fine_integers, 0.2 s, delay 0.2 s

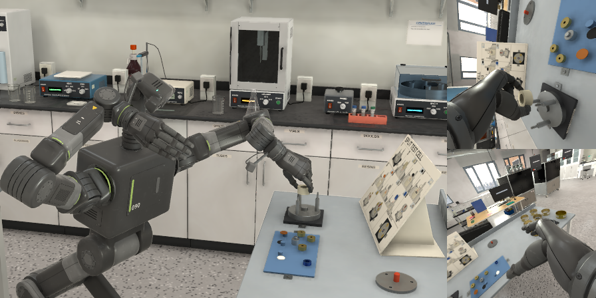R 369 -139 372, 52 63 -58, 82 -56 13, 96, tips 15 -12 123, 21 106 124, 4 106 125, -13 107 122, -28 104 102. L 468 354 128, 6 57 -82, -99 11 0, 22, tips 16 -21 124, 15 -72 125, 6 -45 64, -10 -41 58, -22 -41 52. Base. Camera 1323 -1306 819, -55 78 -29, 81 58 1
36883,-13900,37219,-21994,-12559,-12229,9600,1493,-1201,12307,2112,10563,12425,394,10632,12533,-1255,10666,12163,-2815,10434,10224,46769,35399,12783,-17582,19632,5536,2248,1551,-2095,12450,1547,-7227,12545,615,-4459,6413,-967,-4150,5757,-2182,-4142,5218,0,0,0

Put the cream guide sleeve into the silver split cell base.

36826,-13835,37279,-21993,-12563,-12241,9600,1492,-1200,12307,2112,10562,12425,393,10631,12533,-1256,10666,12164,-2816,10434,10224,45058,40203,12651,-17585,19616,5589,691,1613,-2840,12346,1616,-6509,12435,617,-4467,6415,-980,-4093,5815,-2124,-4058,5274,4,0,0
